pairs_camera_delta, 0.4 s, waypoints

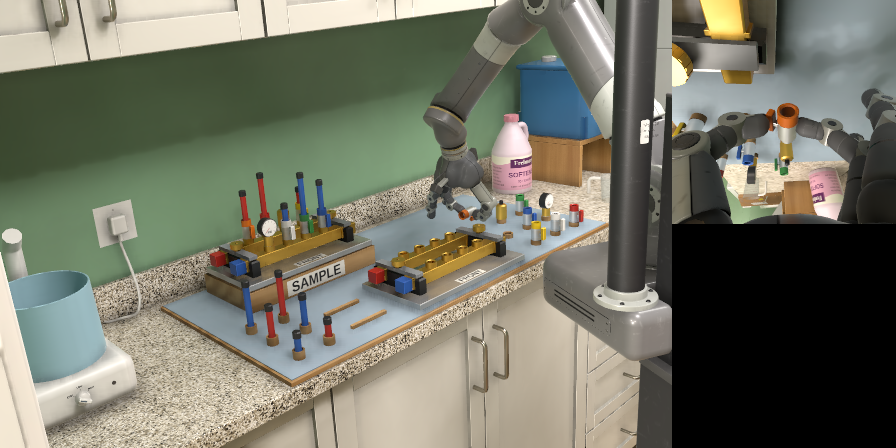R 321 -23 1719, 28 78 56, -68 -25 69, 27, tips 0 -28 159, 30 95 176, 0 22 159, -30 94 176. Camera 1502, -9 -95 -31

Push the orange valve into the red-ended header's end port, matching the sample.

position x=-51 y=+0 z=-67 rotation rx=-21.9 ry=-13.8 rz=+12.1 grip=-15 thumb thumb_x=+0 thumb_y=+15 thumb_z=-8 index index_x=+0 index_y=+0 index_z=+0 middle middle_x=+0 middle_y=-18 middle_z=-7 ring ring_x=+0 ring_y=+1 ring_z=+0
